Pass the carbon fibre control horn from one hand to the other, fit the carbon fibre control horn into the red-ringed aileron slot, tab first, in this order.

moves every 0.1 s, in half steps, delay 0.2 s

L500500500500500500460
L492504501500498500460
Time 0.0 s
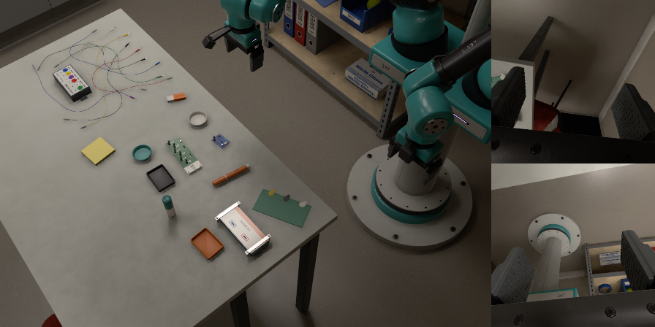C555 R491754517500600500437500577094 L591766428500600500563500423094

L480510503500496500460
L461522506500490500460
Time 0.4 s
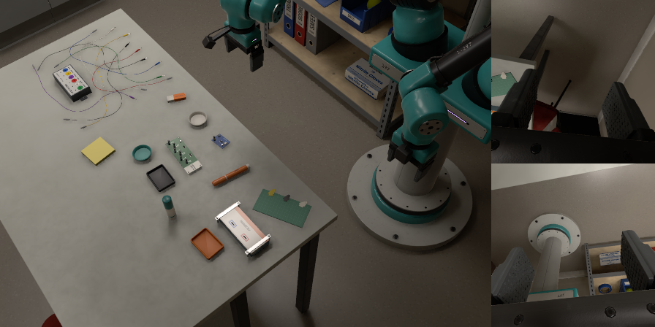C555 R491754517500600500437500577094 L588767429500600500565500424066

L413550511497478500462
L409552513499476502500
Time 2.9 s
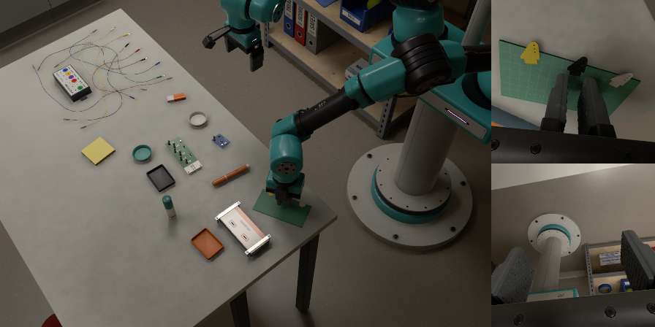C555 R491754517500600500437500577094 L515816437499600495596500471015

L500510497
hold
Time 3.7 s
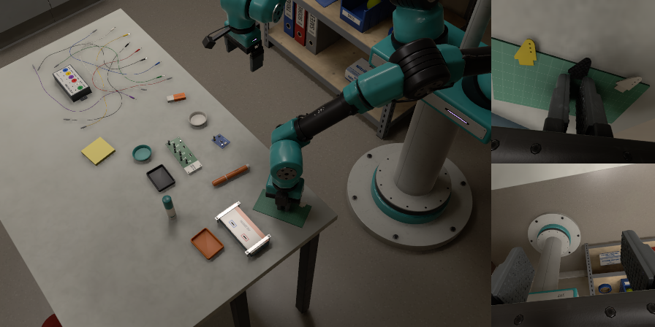C555 R491754517500600500437500577094 L515819435498600495596500472011

hold
R502504491497496500460 L500492500
R503508480492490501460 L500484500503500500500
R507512463486484502460 L498476499509496502500
R508516452482478504460 L498472499516490502500
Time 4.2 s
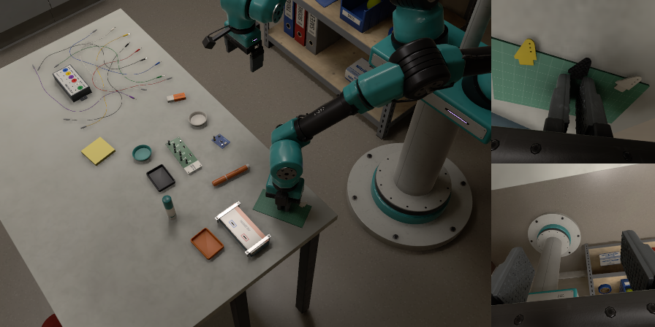C555 R491754516500600499436500577092 L515819435498600495596500472011

R509520440479474505462 L500472497523486502500
R510522435476472505500 L500476497529482501500
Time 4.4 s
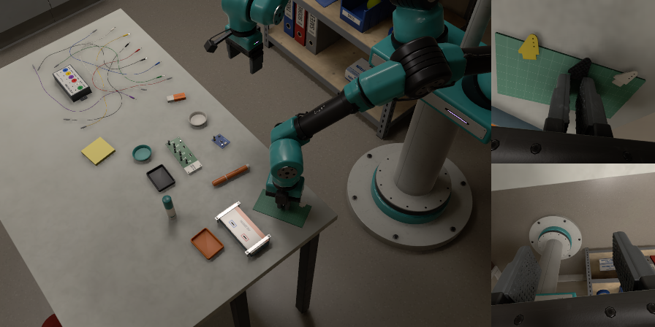C555 R492756512499600494432504573074 L515816435498600497596502473011

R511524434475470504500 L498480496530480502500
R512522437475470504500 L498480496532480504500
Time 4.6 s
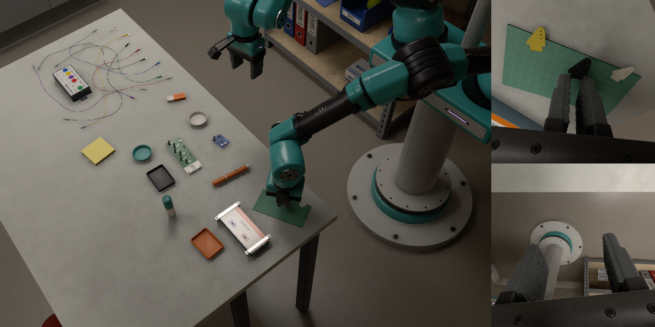C555 R493758506499599487425508565056 L515813435497600505597505478011

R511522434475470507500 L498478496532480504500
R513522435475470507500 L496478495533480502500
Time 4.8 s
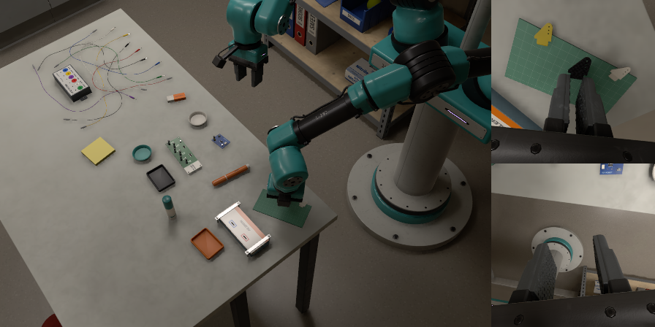C555 R494760499499597478418512555038 L515811435495599516599508486011

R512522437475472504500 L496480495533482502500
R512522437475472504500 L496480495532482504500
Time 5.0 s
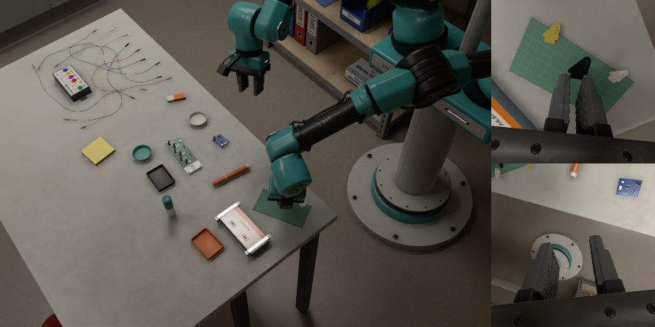C555 R496763491500595469412515544036 L515808434492596528599510495011

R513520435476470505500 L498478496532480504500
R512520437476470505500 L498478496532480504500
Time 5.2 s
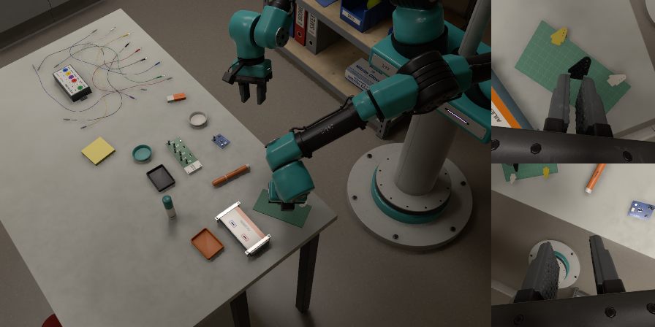C555 R497765485502592460407517533036 L514806434489592538599511503011

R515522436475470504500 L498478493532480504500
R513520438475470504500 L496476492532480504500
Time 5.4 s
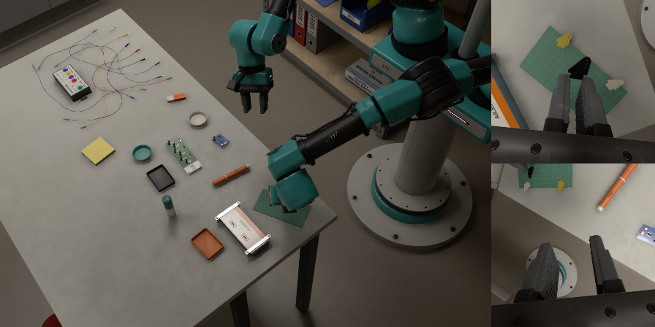C555 R498767477506588453404517521036 L514804433484586548599512511011

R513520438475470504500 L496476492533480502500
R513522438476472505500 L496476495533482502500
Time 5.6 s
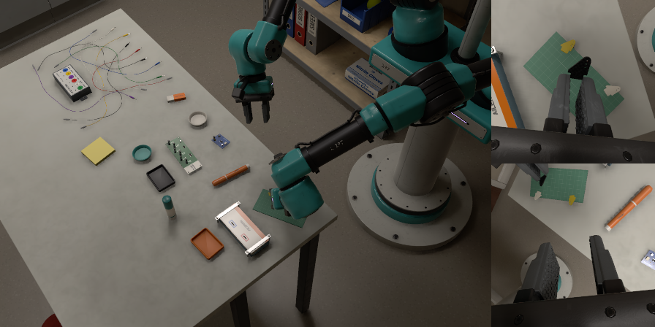C555 R500770470510583446402517508036 L513801433479580557597512520011

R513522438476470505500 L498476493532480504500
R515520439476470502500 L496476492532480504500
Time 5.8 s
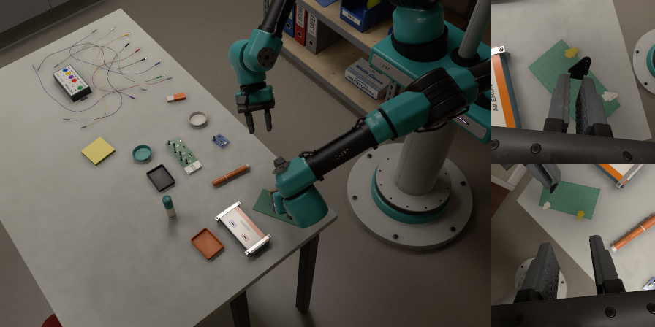C555 R501772463515578440401516495036 L513799432474572564595509529011

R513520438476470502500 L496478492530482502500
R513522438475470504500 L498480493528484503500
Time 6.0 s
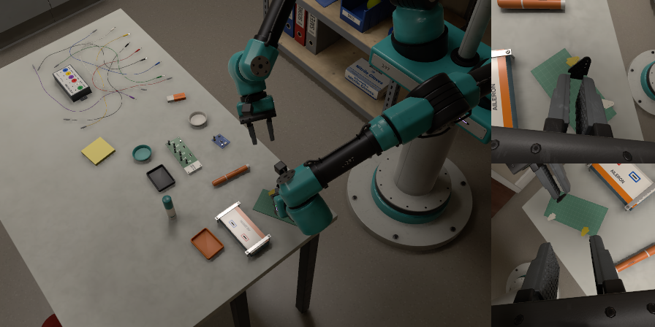C555 R503774456521573435402513483036 L513796431468564570593507536011

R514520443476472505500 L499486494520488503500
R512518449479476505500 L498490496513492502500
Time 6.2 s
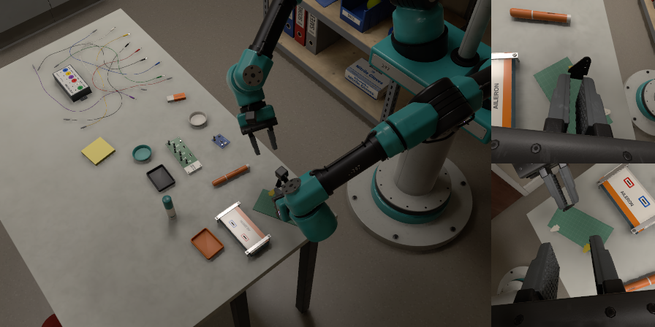C555 R505776450528567431405510471036 L512793430462555575590503543011

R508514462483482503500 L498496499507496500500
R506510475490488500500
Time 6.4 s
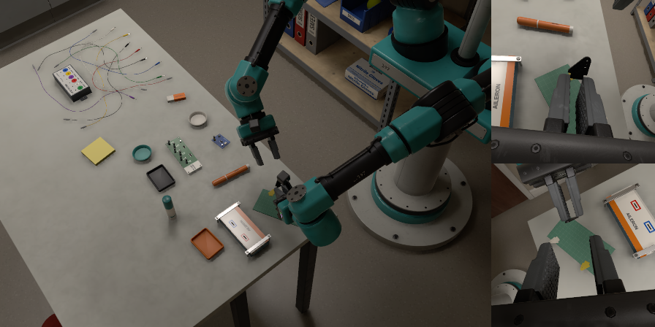C555 R506779443534562429408505460036 L512792430458548577588500548011

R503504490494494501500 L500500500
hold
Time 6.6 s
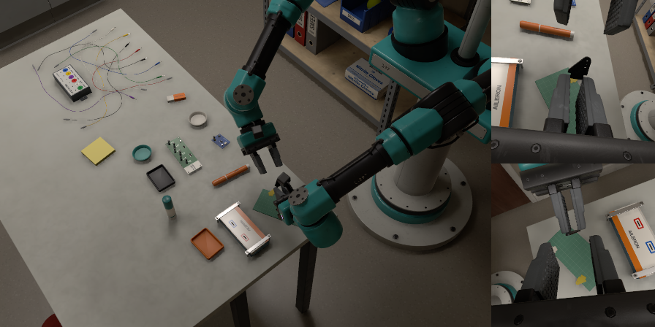C555 R507780439539558428411501454036 L512791430457546578587499549011

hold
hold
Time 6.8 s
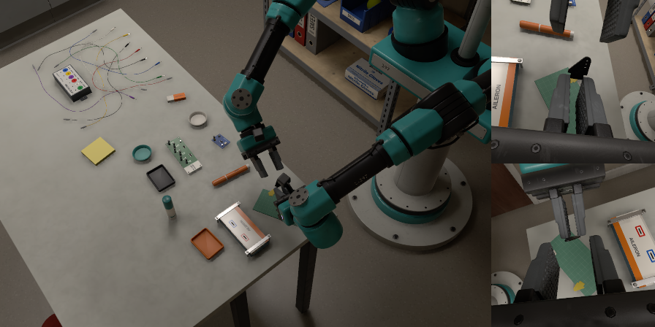C555 R508781437540556428413500451036 L512791430457546578587499549011

R502500494500500497487
R505500489496500495500
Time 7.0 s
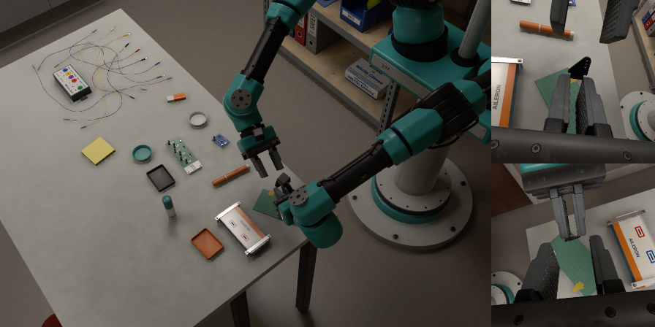C555 R508781437540556427413499451036 L512791430457546578587499549011

R511500481494500495500
R513500475492498494500
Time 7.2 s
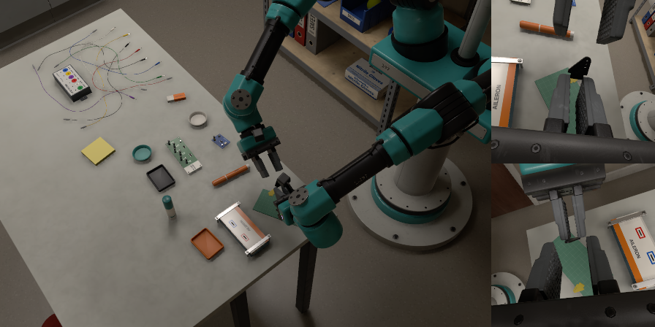C555 R508781436541555427413500451025 L512791430457546578587499549011

R515504473494498495500
R513506479
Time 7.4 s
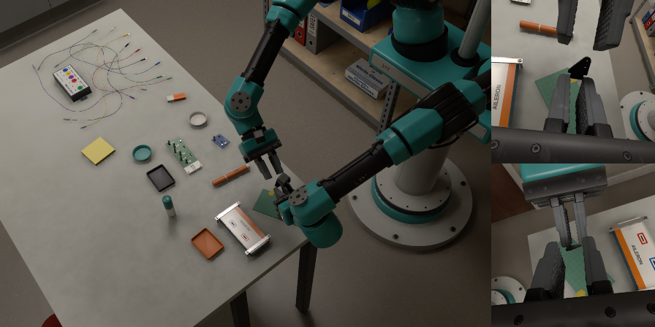C555 R509781434542552426413501451023 L512791430457546578587499549011

R509504484
R505504489
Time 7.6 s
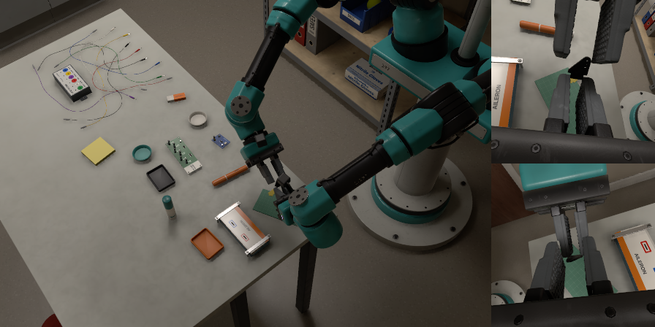C555 R511781432543550425413501450023 L512791430457546578587499549011

hold
R501500498
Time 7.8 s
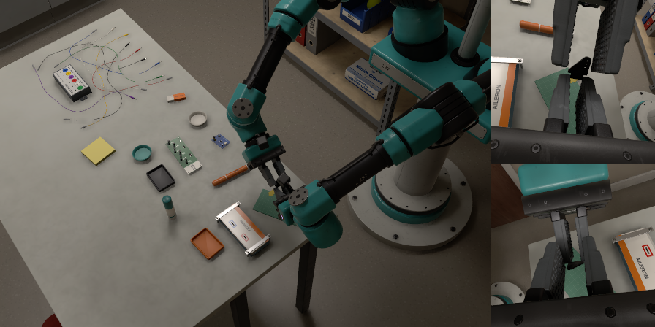C555 R512782430543550425413501450023 L512791430457546578587499549011

R500500500500500500477
hold
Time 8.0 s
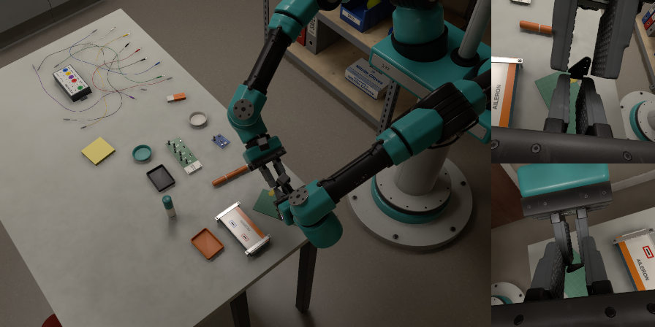C555 R512782430543550425413501450023 L512791430457546578587499549011

hold
hold
